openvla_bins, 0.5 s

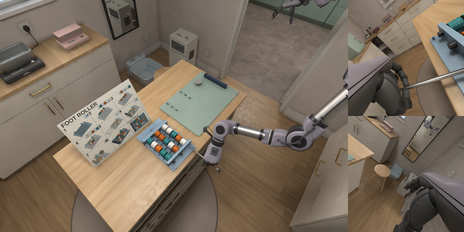R 716 -639 1240, 0 58 81, -76 -53 38, 96, tips 15 -12 123, 26 105 124, 5 106 125, -16 106 122, -40 102 103. L 177 246 1012, 0 59 81, 43 -73 53, 0, tips 15 -36 108, 21 -54 109, 5 -45 64, -12 -42 57, -28 -39 52. Base. Camera 1837, 0 -58 -81

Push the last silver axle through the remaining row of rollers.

128 128 128 128 128 128 255 128 128 128 128 128 128 128 128 128 128 128 128 128 128 128 123 125 131 128 128 128 0 128 128 128 128 128 128 128 128 128 128 128 128 128 128 128 128 128 128
